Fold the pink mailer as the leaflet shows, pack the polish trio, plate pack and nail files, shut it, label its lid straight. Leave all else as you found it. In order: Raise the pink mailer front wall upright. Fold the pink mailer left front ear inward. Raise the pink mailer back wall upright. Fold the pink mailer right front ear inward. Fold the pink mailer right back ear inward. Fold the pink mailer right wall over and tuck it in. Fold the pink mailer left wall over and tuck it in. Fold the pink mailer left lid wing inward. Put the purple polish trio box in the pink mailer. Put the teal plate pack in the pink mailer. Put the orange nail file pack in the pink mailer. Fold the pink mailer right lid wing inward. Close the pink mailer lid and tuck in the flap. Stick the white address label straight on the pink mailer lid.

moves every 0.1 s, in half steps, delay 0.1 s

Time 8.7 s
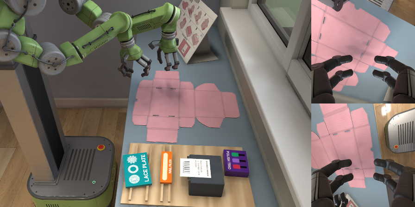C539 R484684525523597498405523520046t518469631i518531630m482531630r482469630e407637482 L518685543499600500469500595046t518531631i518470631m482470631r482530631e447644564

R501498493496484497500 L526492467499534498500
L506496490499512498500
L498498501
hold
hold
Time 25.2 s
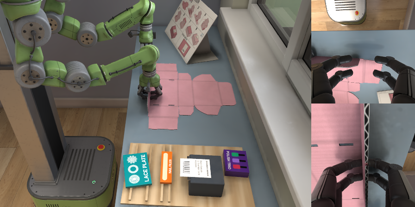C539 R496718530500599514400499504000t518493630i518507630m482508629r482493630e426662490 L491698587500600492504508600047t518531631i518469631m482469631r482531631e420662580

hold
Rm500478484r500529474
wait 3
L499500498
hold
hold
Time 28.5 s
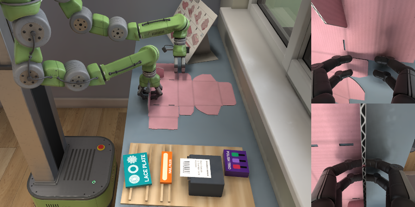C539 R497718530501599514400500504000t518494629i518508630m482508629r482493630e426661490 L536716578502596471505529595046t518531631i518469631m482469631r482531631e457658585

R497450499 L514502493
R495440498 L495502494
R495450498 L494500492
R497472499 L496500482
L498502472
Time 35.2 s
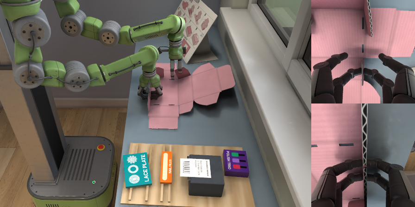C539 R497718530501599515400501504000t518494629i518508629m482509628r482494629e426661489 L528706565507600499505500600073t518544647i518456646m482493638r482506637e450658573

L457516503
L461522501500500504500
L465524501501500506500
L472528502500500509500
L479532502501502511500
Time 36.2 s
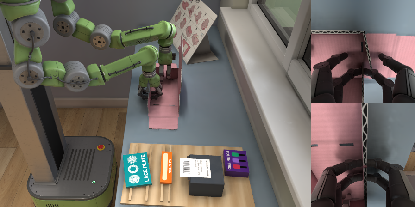C539 R497718530502599515400501504000t518494629i518508629m482509628r482494629e426661490 L515714566501600500506500600073t518544647i518456646m482493637r482506636e439663574

Lt500490500i500508500
Lt500479501i500513501
Lt500478500i500518498
Lt500479499i500518497
Lt500478497i500518496
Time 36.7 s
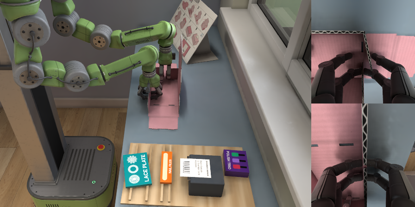C539 R497718530502599515400501504000t518494629i518508629m482509628r482494629e426661490 L515714566501600500506500600038t518524647i518470646m482493637r482506636e439663574

Lt500479496i500515497
Li500513498
Lt500489496i500513497
Lt500490496i500513497
Lt500498499
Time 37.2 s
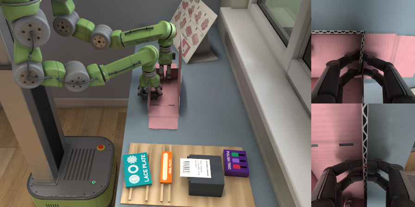C539 R497718530502599515400501504000t518494629i518508629m482509629r482494629e426661490 L515714566501600500506500600000t518502644i518487643m482493637r482506636e439663574

Lt500497498
Lt500496496
Lt500493495i500508497
Lt500491494
Lt500489494
R495528498 L503520501t500487494i500508497
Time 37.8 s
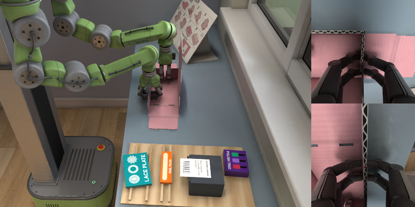C539 R497718530502599515400501504000t518494629i518508629m482509629r482494629e426661490 L515714566501600500506500600000t518504644i518489643m482493637r482506636e439663574

R495522498 L503532501
R495520498 L502542499
L500548500t500499500
L497548499
Lt500500501
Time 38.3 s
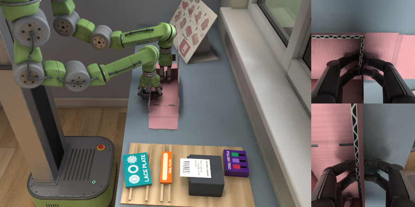C539 R497718530501599514400501505000t518494629i518508629m482508629r482493630e427661490 L516716566502600499506500600000t518501642i518487643m482493636r482506635e439664574

L498548501
hold
Rt500515488i500474480m500477483r500527479 Lt500499503
R496516500t500508495i500486492m500488493r500515492 L496544500500498496500
R495510498t500499500i500499500m500499500r500501500 L496540500499498485500
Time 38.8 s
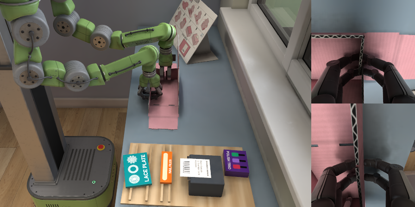C539 R497718530501599514400501505000t518494629i518508629m482508629r482493630e427661490 L516716566502600499506500600000t519501642i518487643m482493635r482506636e440664574

R495504498i500501500m500501500r500500501 L495540498499500485500t500501500
R497502499t500498500i500502500m500502500r500499500 Lt499501500
R499500498t500499499i500503500m500503500r500499499 L495542498501498497500t498502500
R500498500t500498499i500504500m500504500r500498499 Lt497501502
R500468500t500491500i500509501m500510501r500490499 Lt497500503
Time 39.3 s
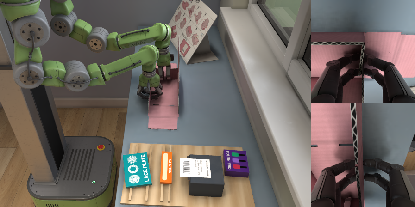C539 R496718529500599514400500505003t518490630i518509630m482509629r482490631e427661490 L516716566510599499506500600000t519502641i518488642m482493637r482507637e434666574

R503424501t500484501i500514501m500515502r500483499 L496540502t496499504
R499406494498510501500t500480501i500518501m500519502r500479499
R495412480497524504500t500486501i500515500m500514501r500486500
R491442464499538507500t500493501i500509500e490486489 Lt501501500
R487478451500552509500t500499501e480508483 Le485518501
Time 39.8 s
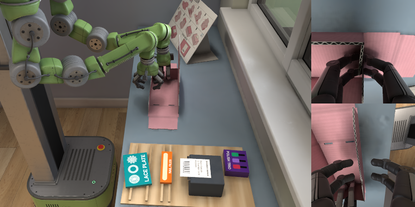C539 R495700527501599513401500513041t518470631i518527631m482528631r482470630e426655489 L516715567510599499506500600000t517500643i518487643m482493637r482507637e435666574

R483500446498562510500r500500501 Lt503502501
R482504444497564508500t500501499 Lt504501502
R482506444497562508500 Lt504500503
R483506446498562510500 Lt504499504
R483506446498562510500 Lt503497504
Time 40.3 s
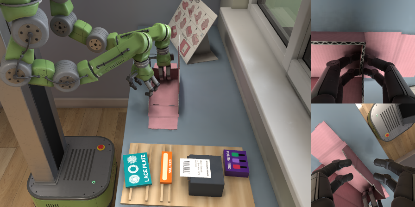C539 R489697513502599512423494563045t518469631i518531631m482531631r482469631e419658484 L516716566511599499506500600000t519502642i518488642m482493637r482507637e434667574

R483506446498562510500
R483506446498562510500
R482508444495562509500
R483520446497560508500e473502491
R484538450497558508500e474514493 Le485512501
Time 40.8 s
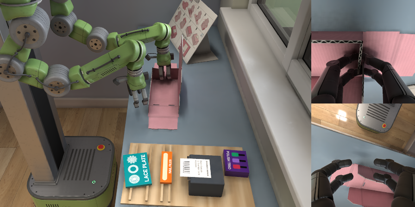C539 R483698497501599510473491596045t518469631i518531631m482531631r482469631e411660480 L516715567511599500506500600000t520499644i518486644m482493637r482507637e435666574

R489564463499544507500
R497592486499520503500
R517580498
R541538502498500501500
R560508504
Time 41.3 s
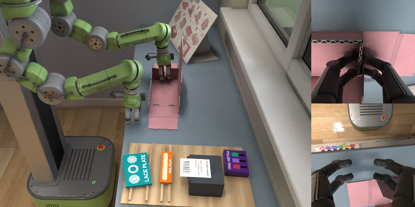C539 R481715489500600509505491599045t518469631i518531631m482531631r482469631e407669479 L516715567511599500506500600000t520499644i518485644m482493637r482507637e435666574

R568502507
R570502515
R568500525
R559500538
R546502553
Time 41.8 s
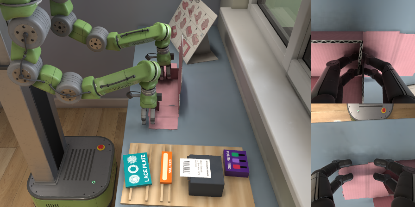C539 R498716492500600509504491600045t518469631i518531631m482531631r482469631e424668481 L516715567511599500506500600000t520499644i518485644m482493637r482507637e435666574

R534502566
R523502575
R512508574i500508500 Lt496499496
R508512556i500511500 Lt494494493
R509510509i500513500
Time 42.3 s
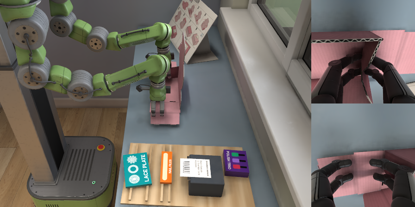C539 R506715506501599515503485599038t518469631i518523630m482531631r482469631e432668484 L516715567511599502506497600000t522506646i518491643m482494637r482509638e435665574

R510504444i500508500
R514500406501502497500 Lt498496497
R519494402511500495500i500501500 Lt498496496
R541496411515500490500i500496500
R571504418515500490500
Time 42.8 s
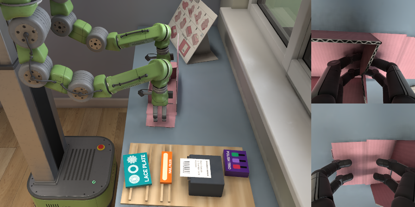C539 R509715493502599514504486599051t518469631i518536631m482531631r482469631e433668481 L516716567511599500506499600000t518506641i518491641m482494636r482508637e434666575

R592508442513500494500i500496500
R601506471507500496500 Lt499495496
R595504498504500498500 Lt499495495
R580502519
R550500538 Lt499494495
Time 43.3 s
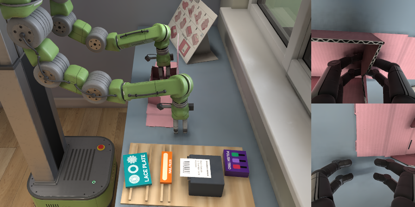C539 R532716481506597525503475597046t518469631i518531631m482531631r482469631e452662474 L516716567511599500505499600000t517508639i518492640m482495636r482509637e434666574

R516500555
R481502552
R451502533
R437502522
R434502519
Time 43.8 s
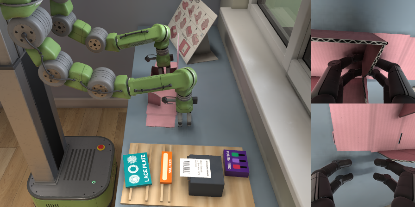C539 R532715491507597524503476597046t518469631i518531631m482531631r482469631e452662478 L516717566512599499505500600000t515508638i518494639m482496635r482510637e433667574

R439502525498500501500
R449500536494500501500
R466498554491500500500
R488498571488500497500
R499498561489500496500e494494525
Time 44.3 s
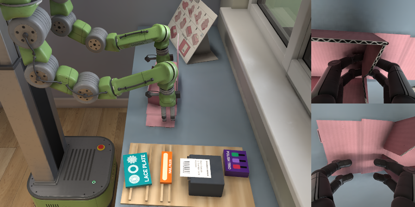C539 R517715500509598520503479598045t518469631i518530630m482531631r482469631e437669482 L516717566512599500505500600000t515508638i518494639m482496635r482510637e433667574

R501502539 Le496514500
R496502493497500504500 Lt500494495
R484502441500500509500m500502500 Lt500495494
R482500413503500510500m500502500e494488470 Lt500496494
R485498414507498510500m500501500e496488469 Lt500496494
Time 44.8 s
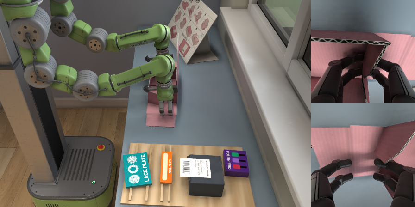C539 R515714502508598516504484599046t518469631i518531630m482531631r482469631e436669483 L516717566512599499505500600000t515509637i518495638m482495635r482510637e433667574

R487496419508498507500e498488470 Lt500496494e496516500
R486496420508500507500m500499500 Lt501496494
R490496443505500506500
R498498477
hold
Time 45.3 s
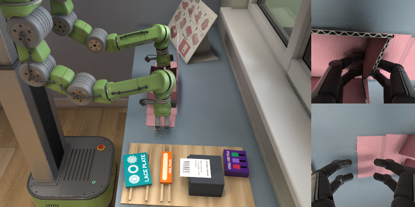C539 R511713481501597523504477597046t518469631i518531630m482531631r482469631e435666475 L516717566512599500505500600000t515510632i518496638m482496635r482510637e433668574

hold
hold
R502502504
R494508516500506500500 L494534501
R487516529503510501500
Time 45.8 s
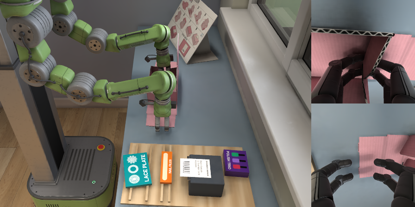C539 R511713481501597523504477597046t518469631i518531630m482531631r482469631e435665475 L516717566512599500505500600000t515510632i518496638m482496635r482510637e433668574

R490520520511506499500 L494536501
R498522505520502499500
R502520499515500499500
R502518504
R503514516
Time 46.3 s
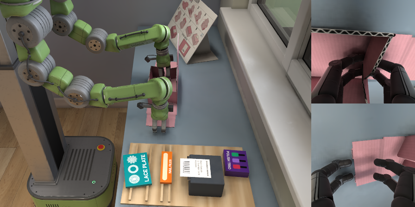C539 R509717484503594533508467594046t518469631i518531630m482531631r482469631e432669475 L516717566512599500505500600000t515510632i518496637m482496635r482510637e433668574

R503512530
R502510526504500500500
R500510518507498501500i500499500m500499500
R500506513508498503500t500505500i500495499m500495499r500508499
R500504513510498502500t500508499i500492498m500492498r500512498
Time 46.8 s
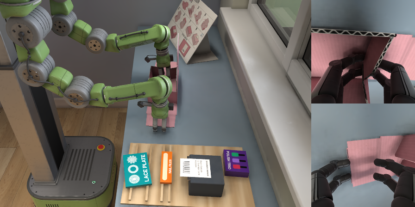C539 R509717487503595532508468594049t518465631i518531630m482531631r482464631e432669475 L516717566512599500505500600000t515511632i518497637m482496635r482511637e433668574

R500500513
R501494515506500499500t500507499i500497499m500497499r500511498
R502488517504500500500t500505499i500501500m500501500r500509498
R502484517t500505499i500503501m500503501r500508499
R501480520t500505499i500504501m500504501r500507499
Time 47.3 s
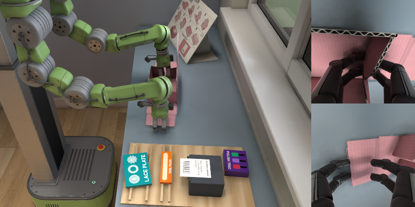C539 R509715487503593536508464593043t518465632i518524629m482524629r482463631e432669475 L516717566512599500505499600000t515511632i518497637m482496635r482511637e433668574

R501478520t500504499i500504501m500504501
R502476523r500507500
R502476526501498502500
R502476530r500508500 L495534503
R502480532501498502500t500504499i500499500m500499500r500510499
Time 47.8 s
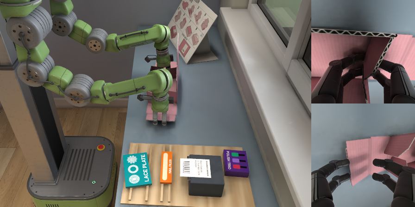C539 R509708489504593535508465593047t518465631i518528630m482528630r482461631e433667476 L516717566512599500505500600000t515511632i518497637m482496635r482511637e433668574

R502480532501498502500i500502501m500502501
R502484532499498503500r500516498
R502490530499498503500r500517498
R501500520497498504500r500516499
R500510491495498503500i500501500m500501500r500512500
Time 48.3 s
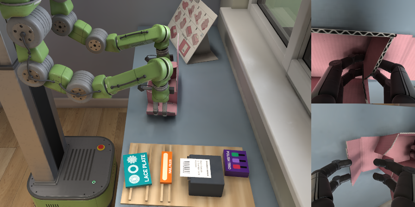C539 R510702495504594533509467594045t518469630i518530631m482530631r482466629e434665478 L516717566512599500505500600000t515511632i518497637m482496635r482511637e433668574

R497522462490498503500
R498544450488498503500r500502502
R500556453487500502500r500495502
R500538473r500493502
R501514493496500500500r500493501
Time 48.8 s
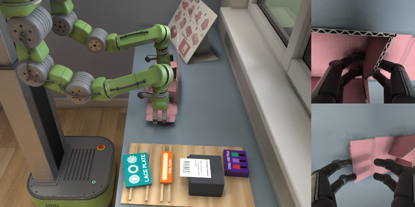C539 R509710486502597524508475597046t518469630i518531631m482531631r482476630e433666476 L516717566512599500505500600000t515511632i518496637m482496635r482511637e433668574

hold
R501500502
hold
hold
R503526510496500502500 L494532501498502496500
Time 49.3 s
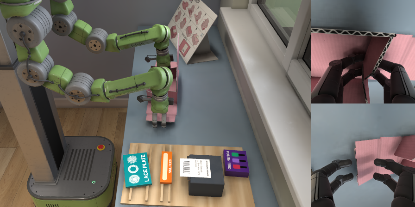C539 R508711484502597523508477597046t518469630i518531631m482531631r482469631e433667476 L516717566512599500505500600000t515511632i518496637m482496635r482511637e433668574

R503548519492500502500 L492530502499502489500
R503534530491500500500 L492526502498502487500
R503508538491500500500 L490524503498502487500t501496496
R503488543487500500500 L491524504500502491500t501496495
R502480541483500502500 Lt501497494
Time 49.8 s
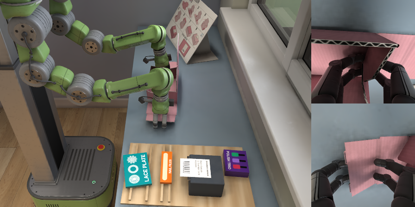C539 R509718490501599517508483598046t518469630i518531631m482531631r482469631e433669479 L516717566521598498505501600000t515511632i518497636m482496636r482510638e428670575

R502484541475500503500 Lt501497494
R503490543468500502500 Lt502497494
R503478543468500502500 Lt502497494
R502462541470500502500
R503458543474500502500
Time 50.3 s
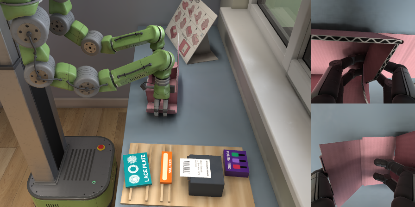C539 R510713500499600492508508599046t518468631i518531631m482531631r482468631e437664487 L516717566523597499505500600000t516512627i518498636m482496636r482510639e427671575

R503458547479500502500 L493524504
R502460550494500501500r500502499
R503460552513500500500t500502500
R504464563535500499500e508490498
R506466577552500497500t500506499r500506499e504506489 Le491508500
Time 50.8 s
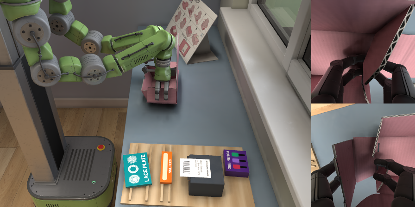C539 R511702511499598482509518598050t518465632i518531631m482531631r482465631e442656495 L516717566523597499505500600000t517510624i518500635m482496636r482511639e427671575

R505472587556500497500t500510498r500510498
R504476585555500498500t500515497r500514497
R500480564546498498500t500520496r500518496
R503480519537500498500t500511497r500506498
R498464468543500497500t500505499r500498501 Lm500510494
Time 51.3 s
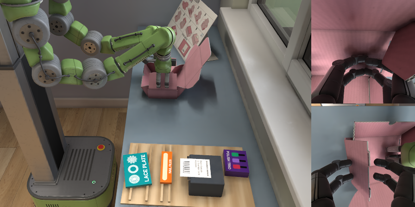C539 R512694531502597526508474596043t518472630i518531631m482531631r482471630e443661492 L516717567523597499505500600000t518511622i518504634m482498635r482508638e426671575

R494448429547500497500
R494464443530500497500t500499500
Rt501497501
Rt501496501r500499500
R499500503500500500500t500496501 L499500503500500500500
